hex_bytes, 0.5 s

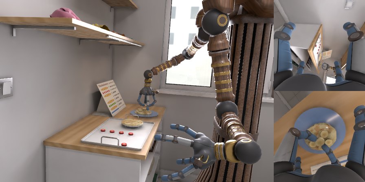R 107 435 1919, 0 100 0, -100 0 -4, 30, tips 0 -25 162, 134 0 167, 0 25 162, -134 0 167. L 152 368 844, -83 25 49, -51 -68 -53, 195, tips 0 110 179, 110 0 179, 0 -110 179, -110 0 179. Base. Camera 512, 1 16 99, 100 -5 0

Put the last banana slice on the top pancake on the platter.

74E7509A47EC7F97FADBC8008008008008008008008008008008008007FB800803800800800000800800800800800800800800800800800800800800800
